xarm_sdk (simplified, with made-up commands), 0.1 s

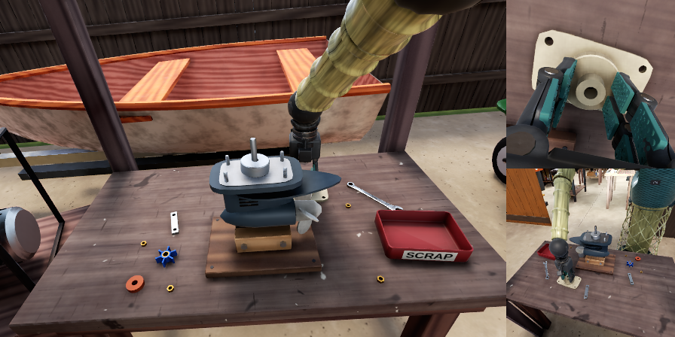R 910 -309 47, 0 0 -100, 10 -100 0, 42. Base. Camera 236 -330 553, 80 20 -56, 20 -98 -7
arm.set_servo_cartesian([909.9, -308.6, 47.3, 179.9, 0.0, 5.6])
arm.set_gripper_position(322)
base.move(0.0, 0.0, 0.0)

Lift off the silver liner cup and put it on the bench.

arm.set_servo_cartesian([909.2, -308.7, 58.8, 179.9, 0.0, 5.6])
